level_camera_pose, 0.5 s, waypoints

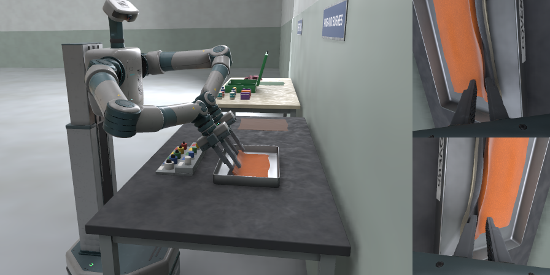R 103 493 1310, 57 82 -10, 81 -58 -14, 18. L 138 493 1507, 56 82 -10, -81 57 14, 18. Base. Camera 534, 0 28 96, 100 1 0
R526623578557582490581442486018 L534623627556582490419557514018 B500500500

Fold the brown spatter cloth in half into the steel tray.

R522622578557582490580442486018 L530622628556582491419557514018
